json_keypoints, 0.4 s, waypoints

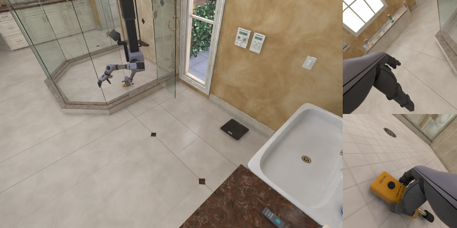R 148 -572 63, 0 0 -100, 2 -100 0, 54, tips 15 11 124, 23 80 126, 5 79 125, -14 78 122, -34 77 109. L 454 408 797, 0 0 -100, -100 0 0, 96, tips 15 12 123, 26 -105 124, 5 -106 125, -16 -106 122, -40 -102 103. Base. Camera 354 2298 2004, -25 -67 -70, -93 36 -1
{"right": {"points": [147.2, -571.5, 183.3, 146.8, -534.9, 63.2, 148.6, -608.6, 63.4], "thumb": [15.5, 10.8, 124.2], "index": [23.4, 79.7, 125.6], "middle": [5.0, 79.2, 125.1], "ring": [-13.6, 78.5, 121.5], "little": [-34.4, 77.2, 108.8]}, "left": {"points": [454.3, 407.9, 916.6, 396.3, 408.0, 796.6, 512.3, 408.0, 796.6], "thumb": [15.0, 12.0, 123.1], "index": [25.9, -105.4, 124.4], "middle": [5.0, -106.2, 125.3], "ring": [-16.1, -106.4, 121.7], "little": [-39.7, -102.0, 103.2]}, "base": [0.0, 0.0, 0.000]}

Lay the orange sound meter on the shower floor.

{"right": {"points": [147.1, -571.3, 174.5, 146.9, -541.9, 54.4, 148.4, -601.1, 54.5], "thumb": [18.3, 54.8, 110.5], "index": [22.4, 57.5, 121.5], "middle": [5.0, 67.5, 122.0], "ring": [-12.6, 70.6, 119.9], "little": [-42.4, 73.2, 108.8]}, "left": {"points": [454.1, 408.2, 916.4, 396.1, 408.2, 796.4, 512.1, 408.2, 796.4]}, "base": [0.1, 0.1, 0.000]}
